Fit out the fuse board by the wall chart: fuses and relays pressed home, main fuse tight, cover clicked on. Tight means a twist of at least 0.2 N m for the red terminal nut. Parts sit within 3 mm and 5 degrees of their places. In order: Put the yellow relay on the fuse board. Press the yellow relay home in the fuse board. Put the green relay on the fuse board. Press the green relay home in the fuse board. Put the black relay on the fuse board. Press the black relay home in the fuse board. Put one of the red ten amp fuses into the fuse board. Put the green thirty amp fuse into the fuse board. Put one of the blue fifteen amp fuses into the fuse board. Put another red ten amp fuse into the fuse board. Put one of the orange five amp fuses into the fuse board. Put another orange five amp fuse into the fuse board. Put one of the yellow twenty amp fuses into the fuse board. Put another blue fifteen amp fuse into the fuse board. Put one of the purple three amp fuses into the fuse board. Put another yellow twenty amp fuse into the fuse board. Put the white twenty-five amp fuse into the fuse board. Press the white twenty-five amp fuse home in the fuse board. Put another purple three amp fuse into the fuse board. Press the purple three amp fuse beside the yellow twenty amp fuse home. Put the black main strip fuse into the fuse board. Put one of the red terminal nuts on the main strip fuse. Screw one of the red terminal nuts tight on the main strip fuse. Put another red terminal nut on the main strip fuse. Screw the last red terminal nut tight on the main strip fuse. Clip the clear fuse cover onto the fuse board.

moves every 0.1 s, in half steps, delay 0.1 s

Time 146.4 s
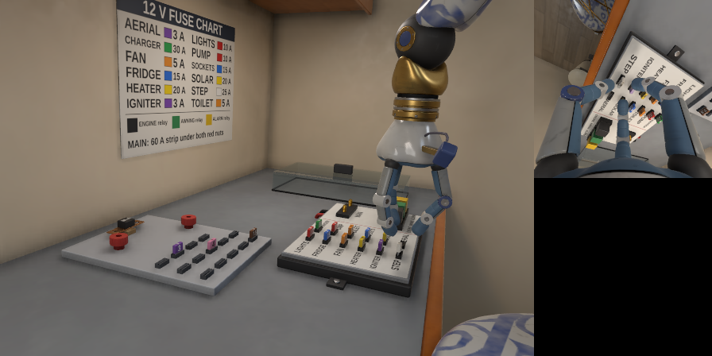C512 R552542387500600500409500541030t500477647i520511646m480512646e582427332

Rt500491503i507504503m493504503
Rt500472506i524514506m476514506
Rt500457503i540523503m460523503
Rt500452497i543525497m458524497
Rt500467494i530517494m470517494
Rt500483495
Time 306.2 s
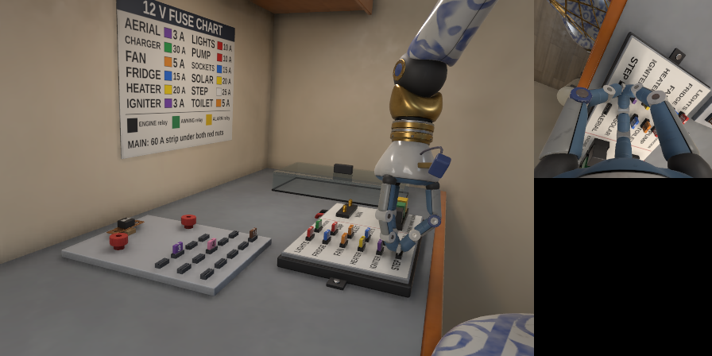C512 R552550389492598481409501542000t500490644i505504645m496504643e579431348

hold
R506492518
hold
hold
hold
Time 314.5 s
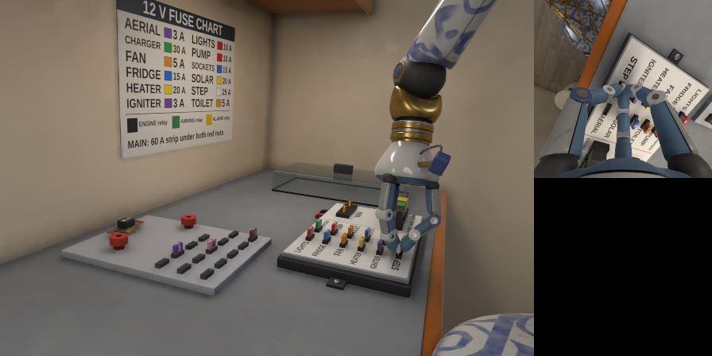C512 R552550389490597477409501541000t500489644i505504645m496504643e578432350

hold
hold
R506492518502500502500
hold
hold
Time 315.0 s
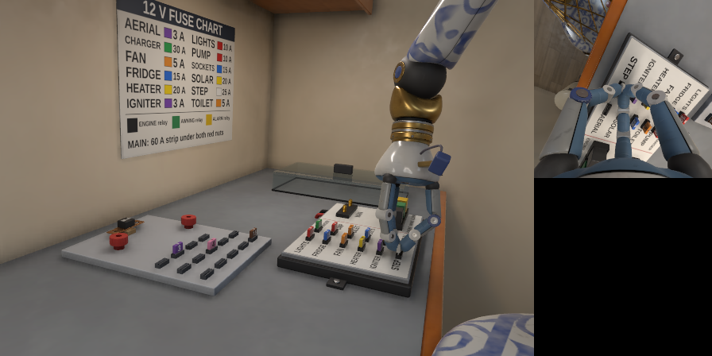C512 R552550389490597476409500541000t500489644i505504645m496504643e579432350

hold
hold
hold
hold
hold
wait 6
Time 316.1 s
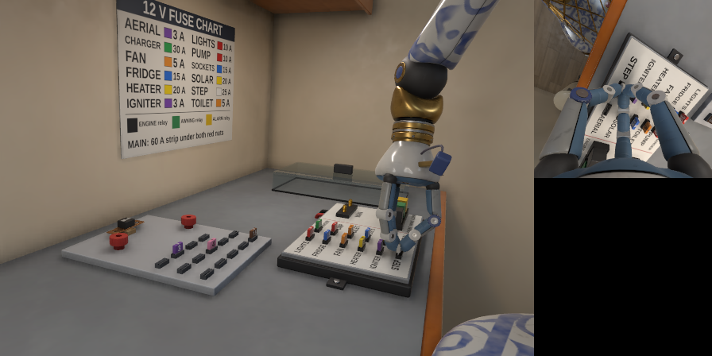C512 R552550389489597476409500541000t500489644i505504645m496504643e579432350

hold
hold
hold
R507492516500500500500
hold
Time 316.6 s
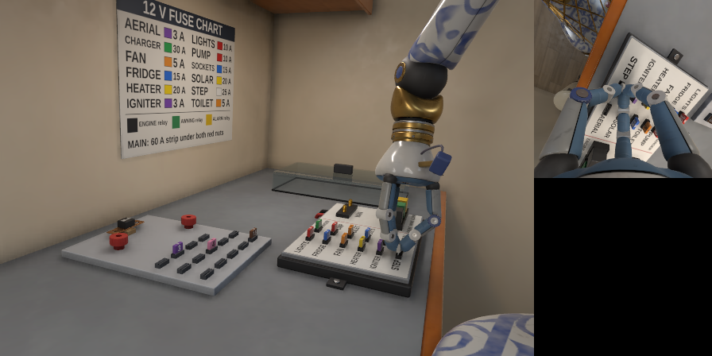C512 R552550389489597476409500541000t500489644i505504645m496504643e579432350

hold
hold
hold
hold
hold
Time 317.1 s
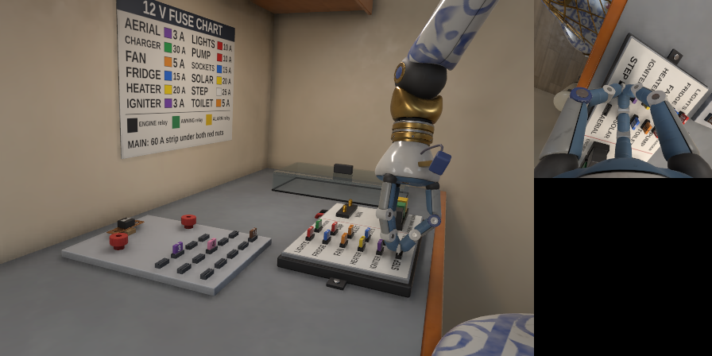C512 R552550389489596475409501541000t500489644i505504645m496504643e579432351

hold
hold
hold
hold
hold
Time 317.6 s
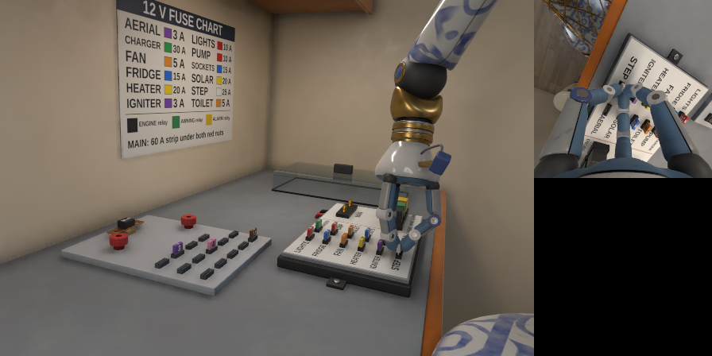C512 R552550389489596475409501541000t500489644i505504645m496504643e579432351

hold
hold
hold
hold
R506492518
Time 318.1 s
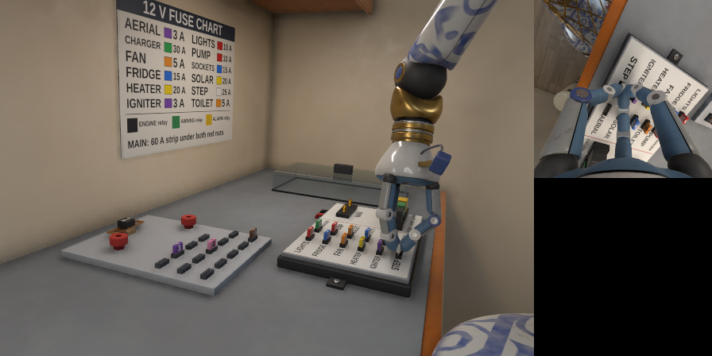C512 R552550389489596475409501541000t500489644i505504645m496504643e579432351

hold
hold
hold
hold
hold
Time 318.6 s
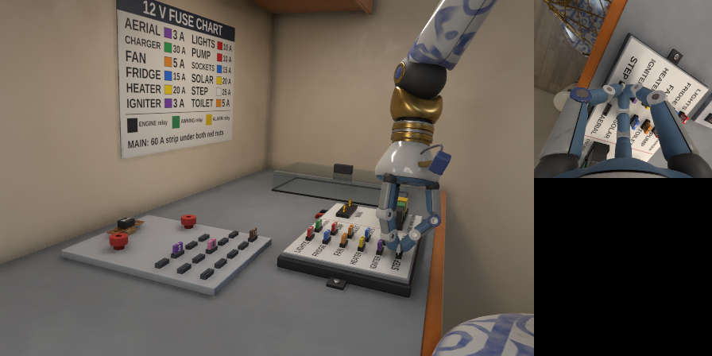C512 R552550389489596475409501541000t500489644i505504645m496504643e579432351

R506492518
R506492518502500502500
hold
hold
hold
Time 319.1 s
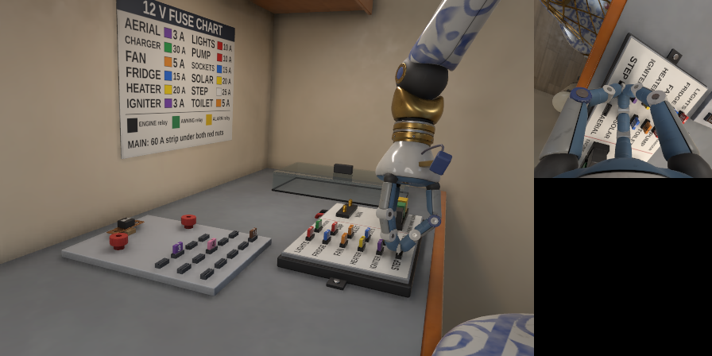C512 R552550389488596475409500542000t500489644i505504645m496504643e579432351

hold
hold
hold
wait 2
R506492518500500500500
hold
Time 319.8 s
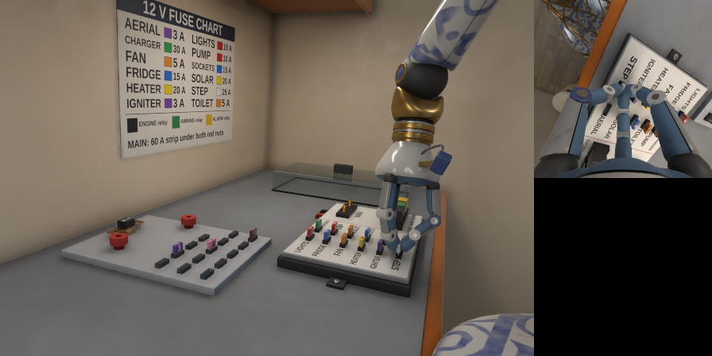C512 R552550389488596475409500542000t500489644i505504646m496504643e579432351

hold
R506492518
hold
hold
hold
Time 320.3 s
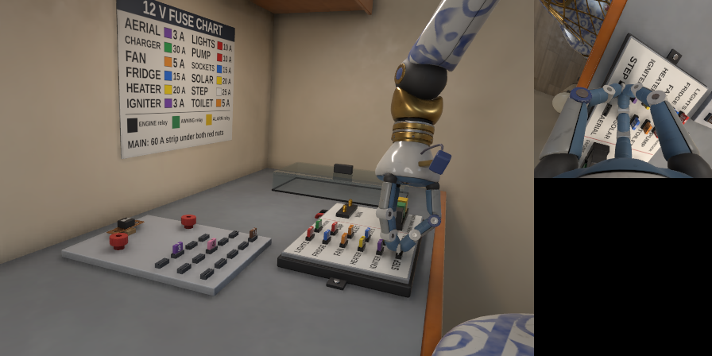C512 R552550389489596474409500542000t500489644i505504645m496504643e579433352

hold
hold
hold
hold
hold
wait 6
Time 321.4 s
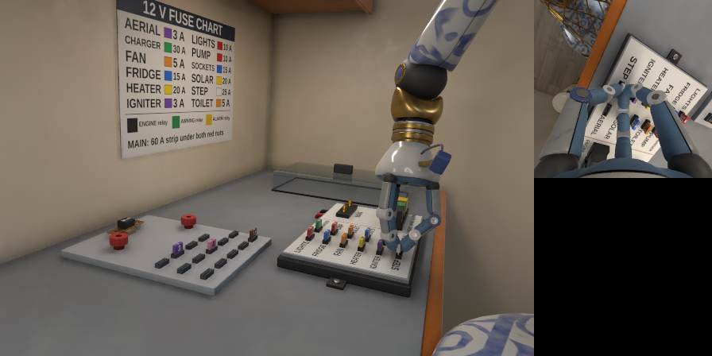C512 R552550389489596474409500542000t500489644i505504646m496504643e579433352

hold
hold
hold
hold
hold
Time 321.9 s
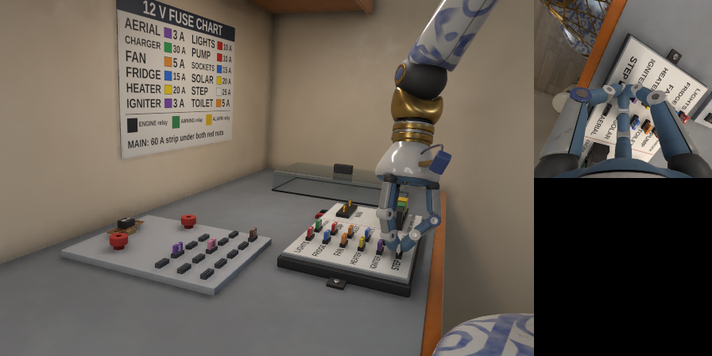C512 R552550389489596474409500542000t500489644i505504646m496504643e579433352

hold
hold
hold
hold
hold
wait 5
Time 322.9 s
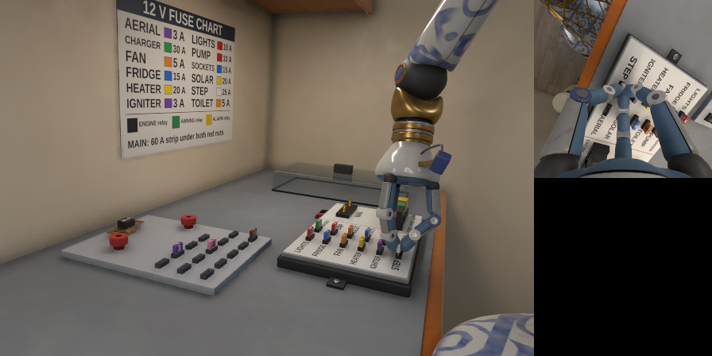C512 R552550389489596474409500542000t500489644i505504646m496504643e579433352

hold
R506492518500500500500
hold
hold
hold
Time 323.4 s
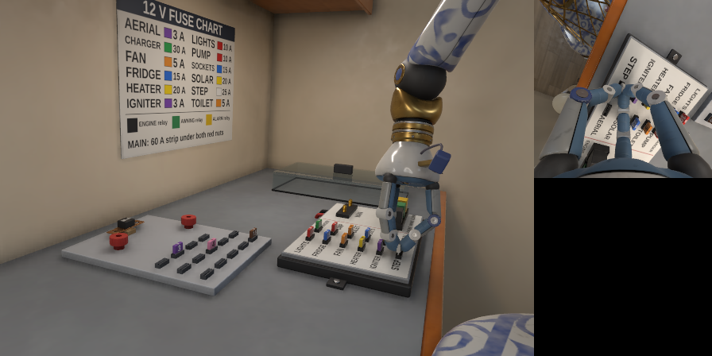C512 R552550389489596473409501542000t500489644i505504646m496504643e579433352

hold
hold
hold
hold
hold
hold
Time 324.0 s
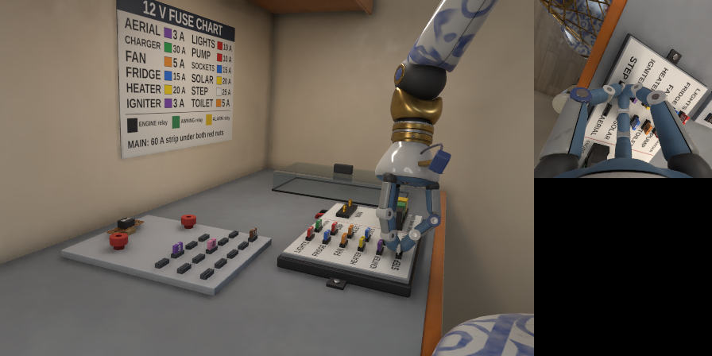C512 R552550389489596473409501542000t500489644i505504646m496504643e579433352

hold
hold
R506492518
hold
hold
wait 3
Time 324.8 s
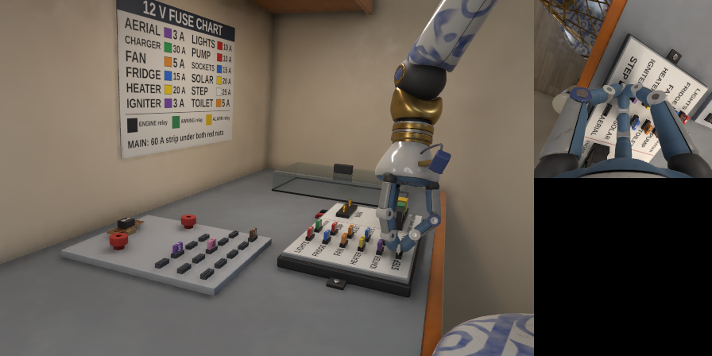C512 R552550389489596473409501542000t500489644i505504646m496504643e579433352

R508492518
hold
hold
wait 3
R506492518502500502500
hold
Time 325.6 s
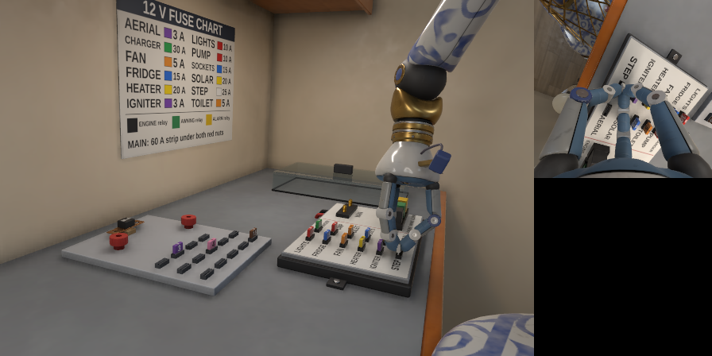C512 R552550389489596473409501542000t500489644i505504646m496504643e579433352

hold
hold
hold
hold
hold
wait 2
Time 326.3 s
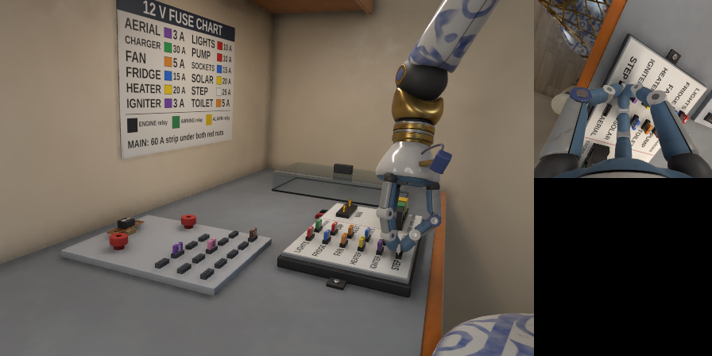C512 R552550389488595473409500542000t500489644i505504646m496504643e579433352

hold
hold
hold
hold
hold
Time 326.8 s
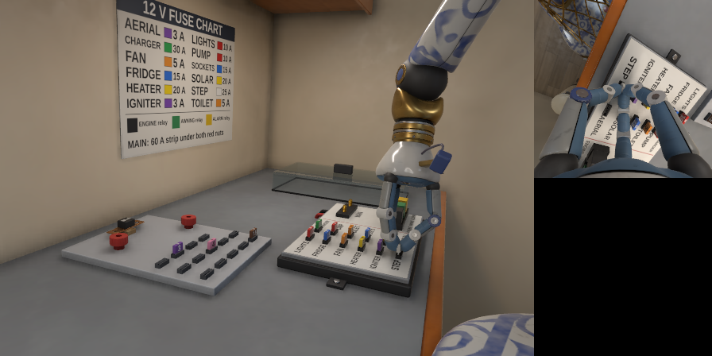C512 R552550389488595473409500542000t500489644i505504646m496504643e579433352

hold
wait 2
R508492518500500500500
hold
hold
R506492518
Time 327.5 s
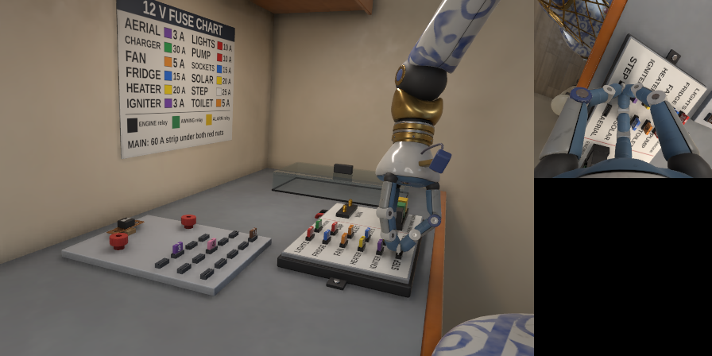C512 R552550389488595472409501542000t500489644i505504646m496504643e579433353

hold
hold
hold
hold
hold
hold
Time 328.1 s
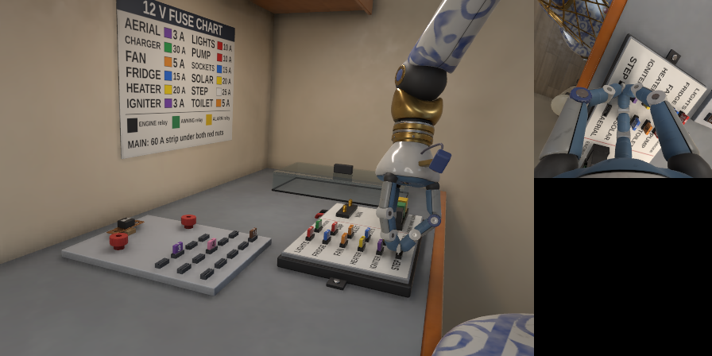C512 R552550389488595472409500542000t500489644i505504646m496504643e579433353

hold
hold
hold
hold
hold
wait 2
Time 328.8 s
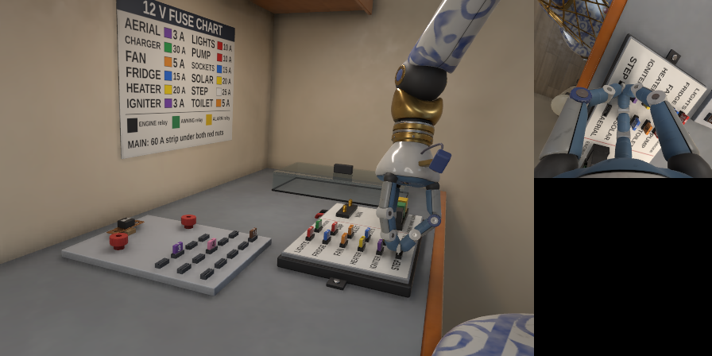C512 R552550389488595472409500542000t500489644i505504646m496504643e579433353

hold
hold
hold
hold
hold
hold
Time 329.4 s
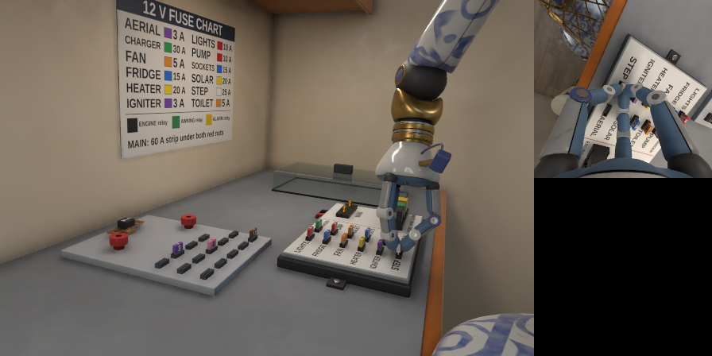C512 R552550389488595472409500542000t500489644i505504646m496504643e579433353

hold
hold
hold
hold
hold
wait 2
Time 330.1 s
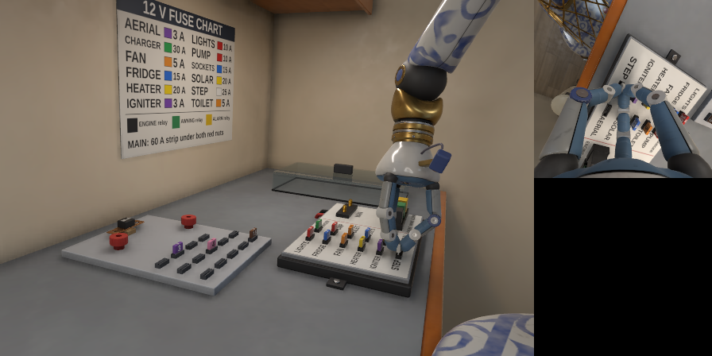C512 R552550389488595472409501542000t500489644i505504646m496504643e579433353

hold
hold
R508492518
R508492518500500500500
Ri461477453
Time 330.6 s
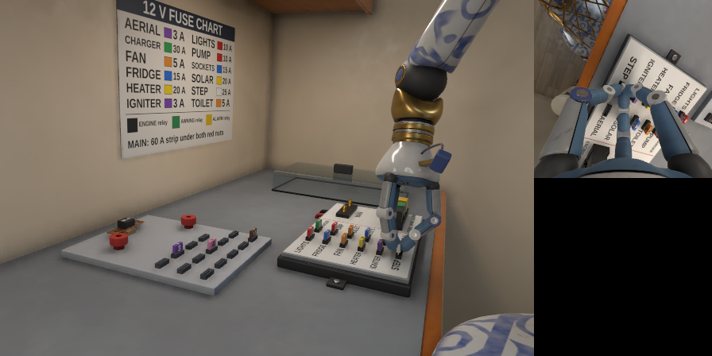C512 R552550389488595472409501542000t500489644i505504646m496504643e579433353

hold
R508492518
hold
hold
hold
hold
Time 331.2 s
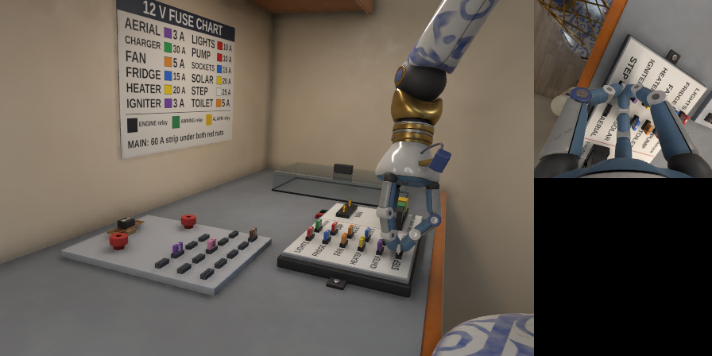C512 R552550389488595471409501542000t500489644i505504646m496504643e579433353

hold
hold
hold
hold
hold
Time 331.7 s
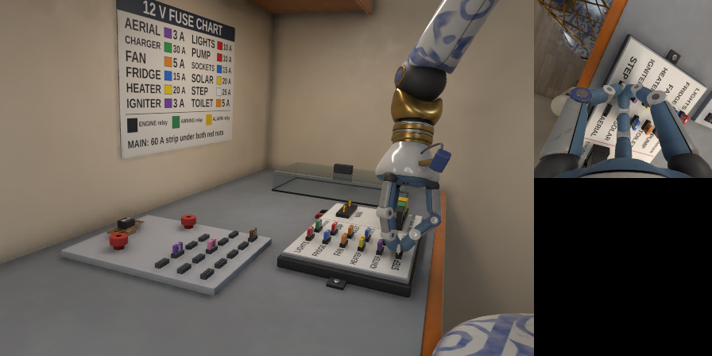C512 R552550389488595471409501542000t500489644i505504646m496504643e579433353

hold
hold
hold
R508492518502500502500
hold
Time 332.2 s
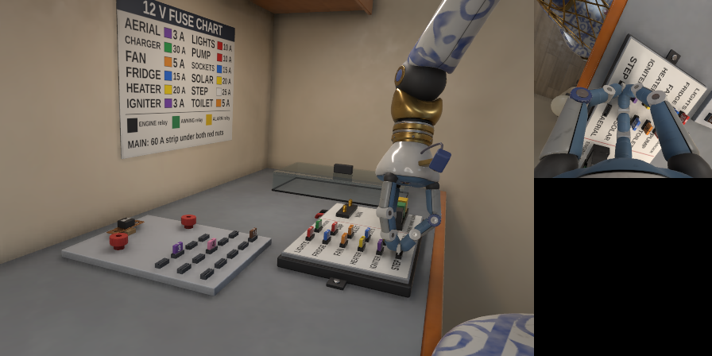C512 R552550389487595471409501542000t500489644i505504646m496504643e579433353

hold
hold
hold
hold
hold
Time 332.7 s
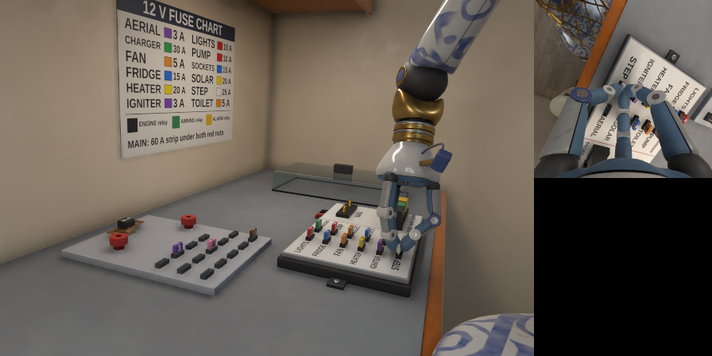C512 R552550389487595471409500542000t500489644i505504646m496504643e579433354

hold
hold
hold
hold
hold
hold
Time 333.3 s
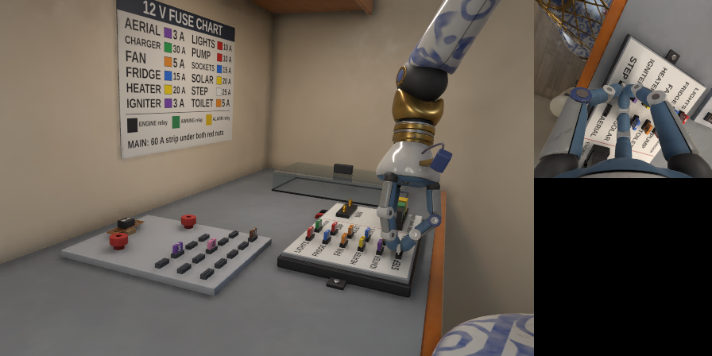C512 R552550389487595471409500542000t500489644i505504646m496504643e579433354

hold
hold
hold
hold
hold
hold
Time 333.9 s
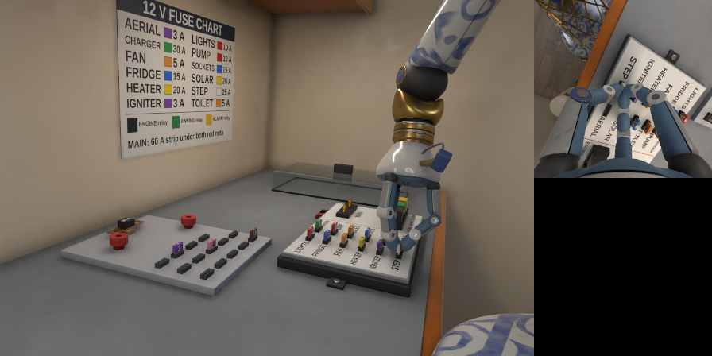C512 R552550389487595471409500542000t500489644i505504646m496504643e579433354

hold
R508492518500500500500
hold
hold
hold
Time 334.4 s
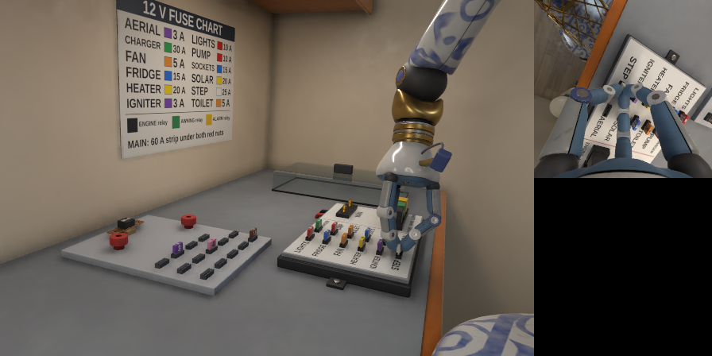C512 R552550389487594470409500542000t500490644i505504646m496504643e579433354

hold
hold
hold
hold
hold
hold
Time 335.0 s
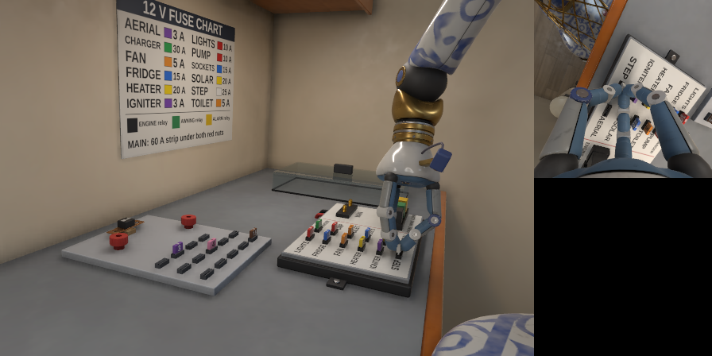C512 R552550389487594470409500542000t500489644i505504646m496504643e579433354

hold
hold
hold
hold
hold
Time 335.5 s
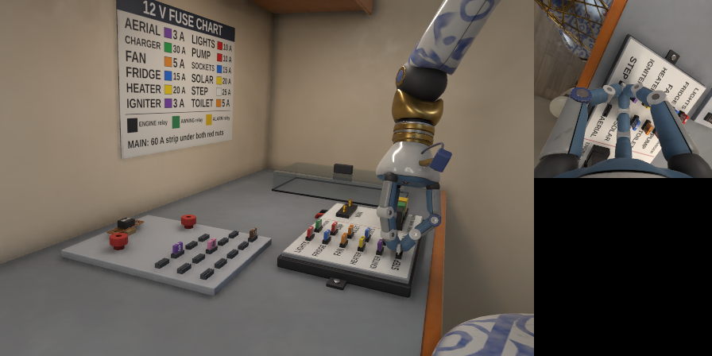C512 R552550389487594470409500542000t500490644i505504646m496504643e579433354

hold
hold
hold
hold
hold
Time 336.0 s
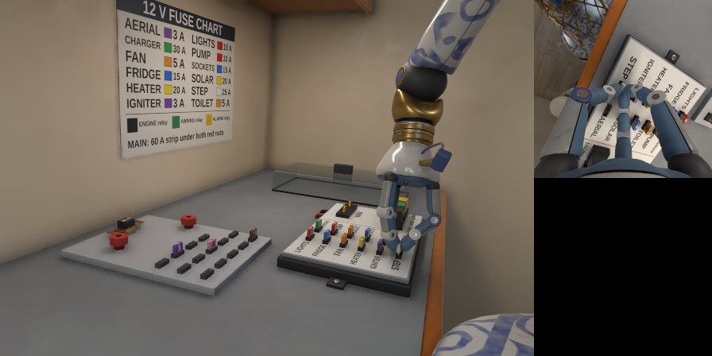C512 R552550389487594470409500542000t500489644i505504646m496504643e579433354

hold
hold
hold
hold
hold
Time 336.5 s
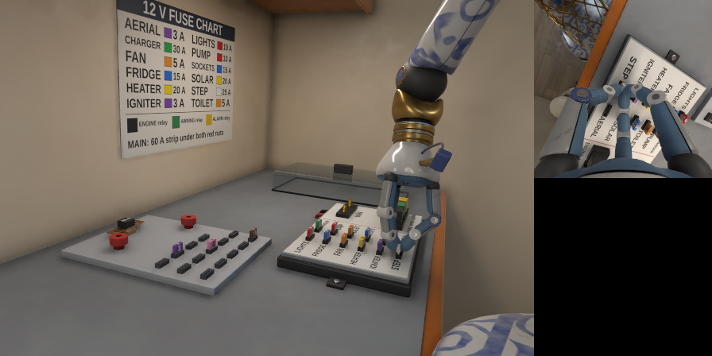C512 R552550389487594470409500542000t500489644i505504646m496504643e579433354

hold
hold
hold
hold
hold
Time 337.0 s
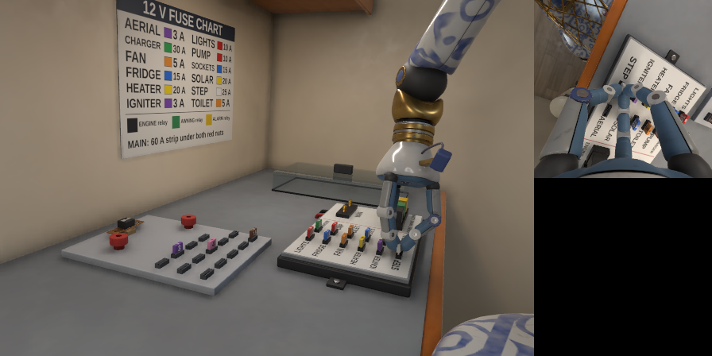C512 R552550389487594470409500542000t500490644i505504646m496504643e579433354

hold
R508492518500498500500
hold
R508492518502500500500
hold
hold
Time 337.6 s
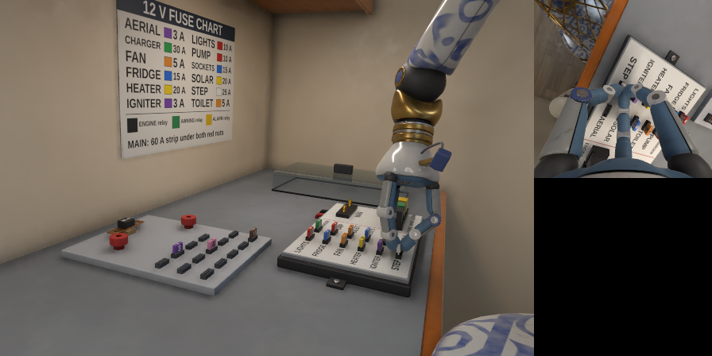C512 R552550389487594469409501541000t500490644i505504646m496504643e579434355

hold
hold
hold
hold
hold
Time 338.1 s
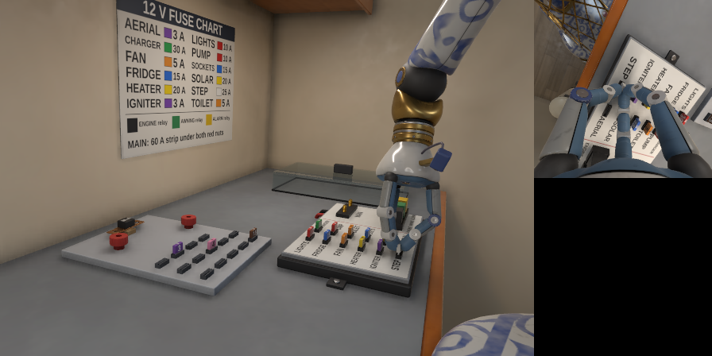C512 R552550389487594469409500541000t500490644i505504646m496504643e579434354

hold
hold
hold
hold
hold
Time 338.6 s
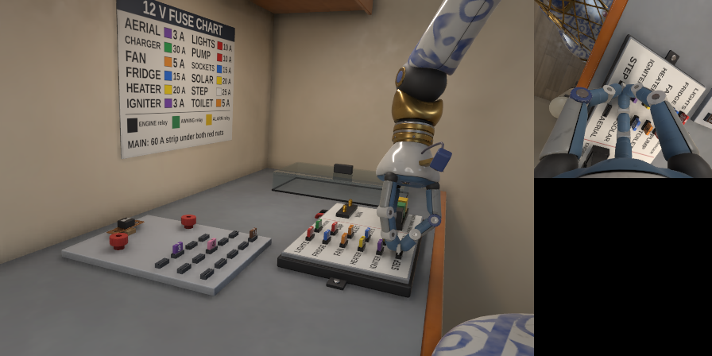C512 R552550389487594469409500541000t500490644i505504646m496504643e579434354

hold
hold
hold
R508492518500500500500
hold
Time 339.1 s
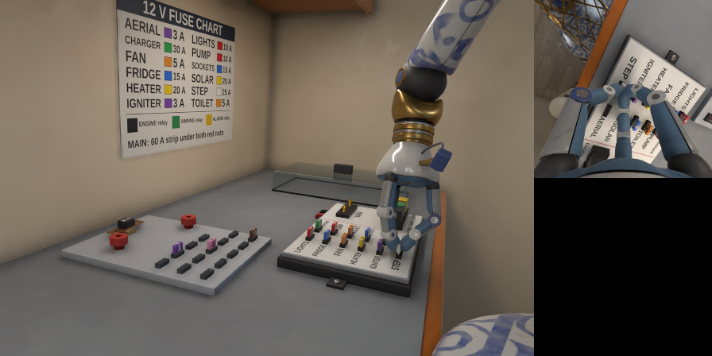C512 R552550389487594469409500541000t500490644i505504646m496504643e579434354

R508492518502500500500
hold
hold
hold
hold
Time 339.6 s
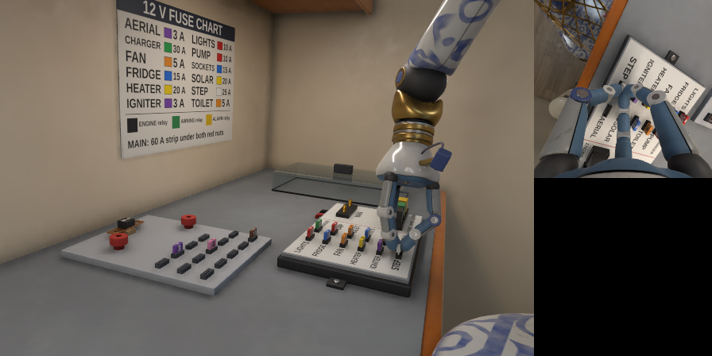C512 R552550389486594469409501541000t500490644i505504646m496504643e579434355

R508492518502500500500
hold
hold
hold
hold
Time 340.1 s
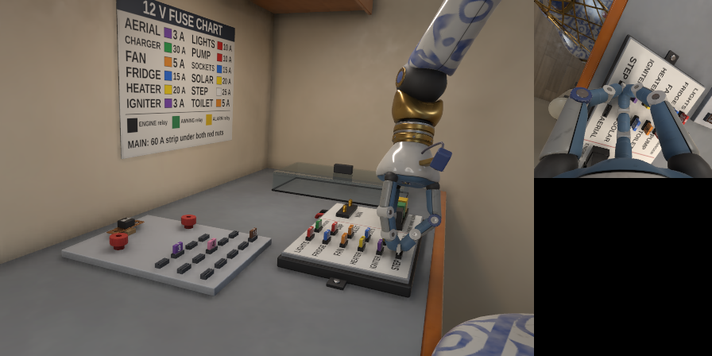C512 R552550389486594469409500541000t500490644i505504646m496504643e579434355

hold
hold
hold
hold
hold
hold
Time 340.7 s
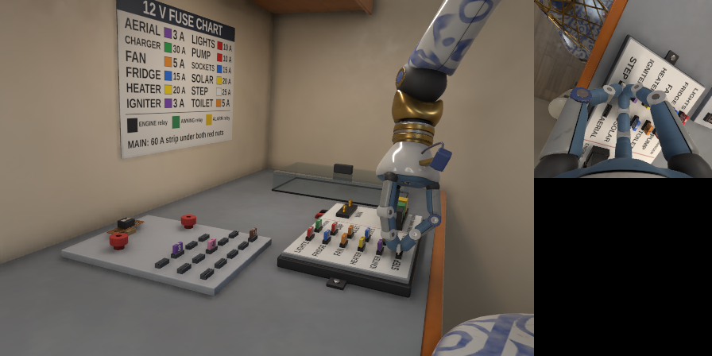C512 R552550389486594469409500541000t500490644i505504646m496504643e579434355

hold
hold
hold
hold
hold
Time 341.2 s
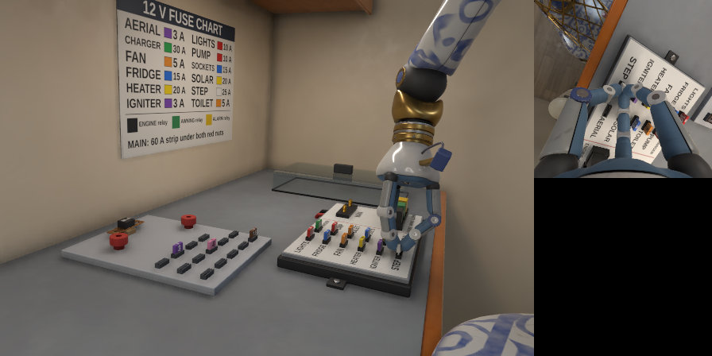C512 R552550389486594469409500541000t500490644i505504646m496504643e579434355

hold
R508492518500500500500
hold
R508492518502500500500
hold
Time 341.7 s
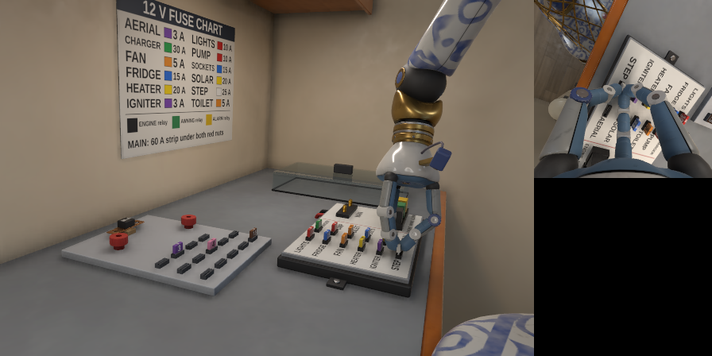C512 R552550389486594468409501541000t500489644i505504646m496504643e579434355

hold
hold
hold
hold
hold
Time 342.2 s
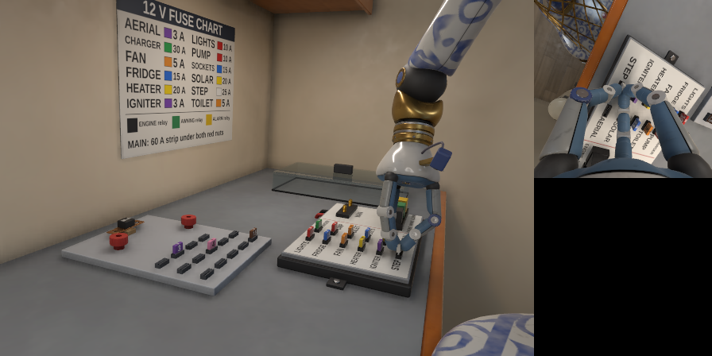C512 R552550389486594468409500541000t500490644i505504646m496504643e579434355

hold
hold
hold
hold
hold
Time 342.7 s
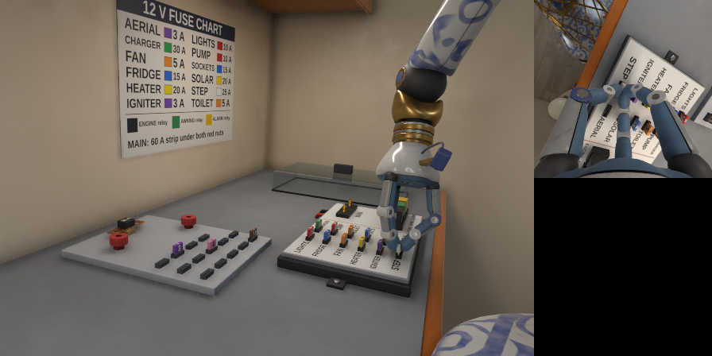C512 R552550389486594468409500541000t500489644i505504646m496504643e579434355

hold
hold
hold
hold
hold
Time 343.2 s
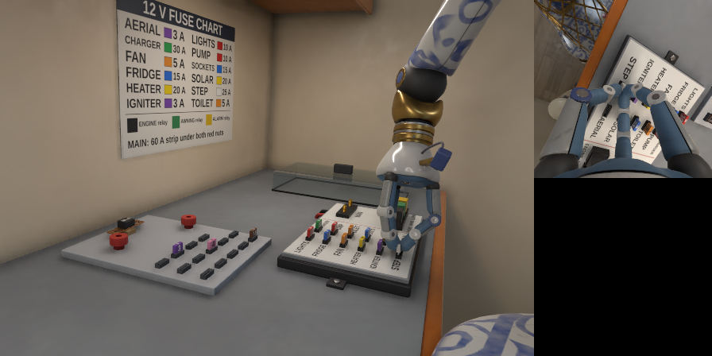C512 R552550389486594468409500541000t500489644i505504646m496504643e579434355

R508490518500500500500
hold
R508492518502500500500
hold
hold
